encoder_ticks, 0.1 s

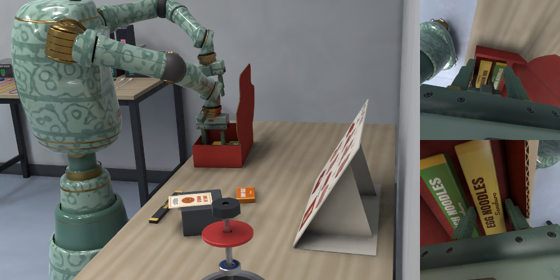R joints 77 -4 -112 59 105 -74 15, 467 39 29, 0 1 -100, -96 27 0, 54. L joints 105 38 -118 104 107 -74 -18, 483 183 189, 12 -3 -99, 96 -25 12, 54. Torso joints 374. Base. Camera 412 -1878 686, 2 95 -31, 100 -4 -7
2930,1997,771,2718,3248,1205,2214,54,3245,2481,710,3233,3268,1202,1849,54,374,0,0,2048

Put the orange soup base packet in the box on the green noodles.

3013,2051,777,2845,3291,1167,2270,54,3243,2480,710,3232,3267,1203,1848,54,375,0,0,2048
